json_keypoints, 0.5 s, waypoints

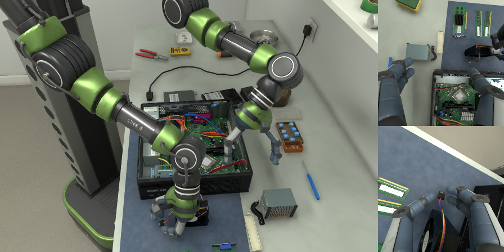R 556 -179 846, -37 -30 -88, -91 31 28, 21, tips 0 -20 145, 12 19 146, -12 19 146. L 666 53 982, 29 -31 -91, -73 -69 0, 106, tips 0 63 146, 12 -60 147, -12 -60 147. Camera 854 -419 1578, -46 54 -70, 76 65 0
{"right": {"points": [600.4, -143.7, 951.4, 574.7, -185.7, 840.0, 537.1, -172.9, 851.5], "thumb": [0.0, -19.7, 145.1], "index": [11.5, 18.8, 146.4], "middle": [-11.5, 18.8, 146.4]}, "left": {"points": [631.4, 89.5, 1091.2, 620.4, 9.5, 982.4, 712.0, 95.8, 982.5], "thumb": [0.0, 62.5, 145.5], "index": [11.5, -60.5, 146.8], "middle": [-11.5, -60.5, 146.8]}}

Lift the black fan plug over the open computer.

{"right": {"points": [600.3, -143.5, 948.7, 571.1, -184.1, 838.3, 541.0, -173.9, 847.5], "thumb": [0.0, -15.7, 145.1], "index": [11.5, 14.8, 146.4], "middle": [-11.5, 14.8, 146.4]}, "left": {"points": [631.6, 89.5, 1091.1, 620.5, 9.4, 982.3, 712.4, 96.0, 982.4], "thumb": [0.0, 62.6, 145.3], "index": [11.5, -61.3, 146.1], "middle": [-11.5, -61.3, 146.1]}}
